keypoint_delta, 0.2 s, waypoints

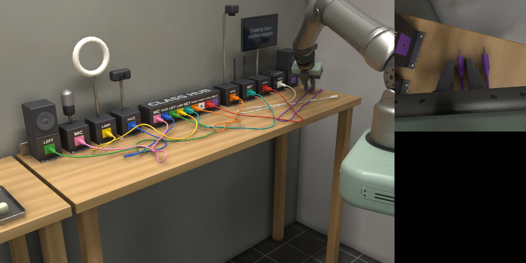R 445 477 1761, 26 85 46, 87 0 -50, 19. Camera 497, -1 35 94, 100 3 0

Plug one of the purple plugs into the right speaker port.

R501502500514501490481501510
